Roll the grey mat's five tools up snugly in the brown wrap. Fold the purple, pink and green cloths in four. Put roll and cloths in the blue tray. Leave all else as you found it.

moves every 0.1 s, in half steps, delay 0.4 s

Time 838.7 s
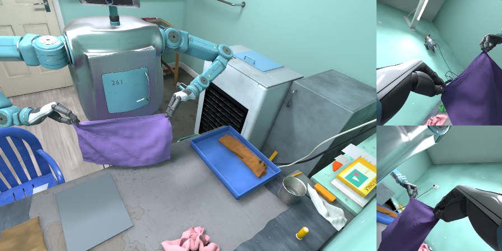C540 R408632404587550496550413497000t512545623i520550625m504555627e309583431 L492632424454568443522571567000t512459625i521452625m505450625e554607530

R495514518e502496488 L496516523
R496516516e504500484 L495516520
R496516516e503500486 L496514519
R497510510e502500492 L498508512
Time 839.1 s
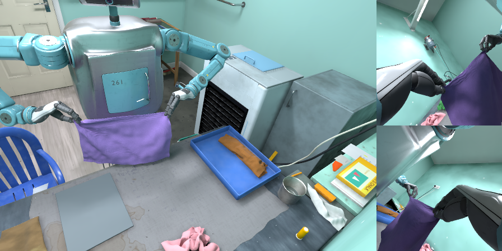C540 R408634409587550496550413497000t512545623i520550625m504555627e309582430 L491634430454568443522571567000t512459625i521452625m505450625e552607536

Re499496497
L502500501
hold
hold
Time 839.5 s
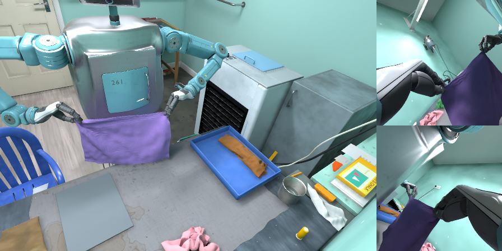C540 R407637412587550496550413497000t512545623i520550625m504555627e310582427 L490637434454568443522571567000t512459625i521452625m505450625e549608540

R498510499 L502510497
R499522497e507510472 L501522494
R499526497e512514463 L502526492
R500526496e510512466 L503524490
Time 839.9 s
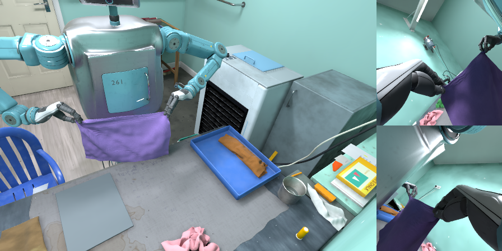C540 R407638413587550496550413497000t512545623i520550625m504555627e310582426 L490638435454568443522571567000t512459625i521452625m505450625e549608541

R501526494e511512465 L502524488
R502524492e514514462 L502524485
R503522486e518510460 L505524480
R503522479e518510460 L508522474
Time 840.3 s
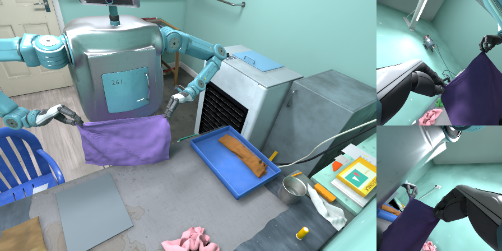C540 R407641413587550497549413497000t512545623i520550625m504555627e311583421 L490641434454568443522571567000t512459625i521452625m505450625e548611540

R505520475e515510465 L508518470
R506518473e516510468 L508516470
R506516473e514510471 L508518470
R504516472e515510474 L508518470
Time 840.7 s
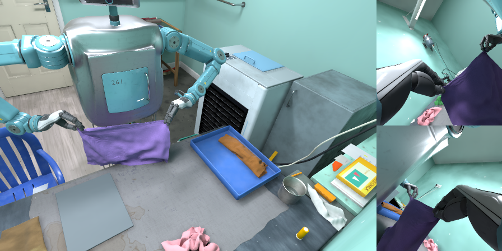C540 R407646411587550497550413497000t512545623i520550625m504555627e314586413 L491646431454568443522571567000t512459625i521452625m505450625e548615537

R506518473 L508518470
R506520473 L507518467
R505522471 L507520467
R505520471 L508520465
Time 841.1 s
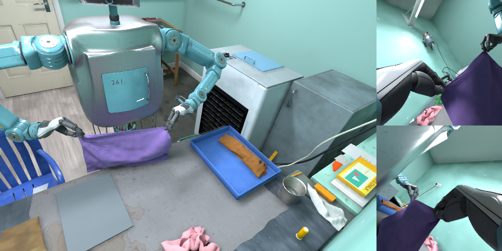C540 R408650405587550497550413497000t512545623i520550625m504555627e318588406 L492650424454568443522571567000t512459625i521452625m505450625e549619530

R507520472 L508520465
R507520472e515518486 L507520467
R505520471e510516490 L509520468
R505522471 L509520468
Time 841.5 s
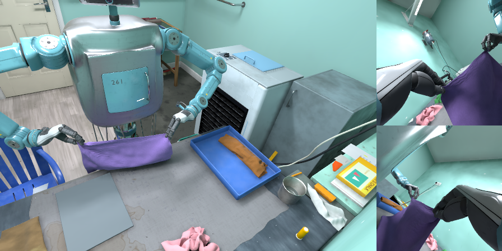C540 R409654400587550497550413497000t512545623i520550625m504555627e321591401 L494654417454568443522571567000t512459625i521452625m505450625e549622524

R505522471 L507520467
R507520472 L507522467
R505520475 L508520470
R504518477 L508520474
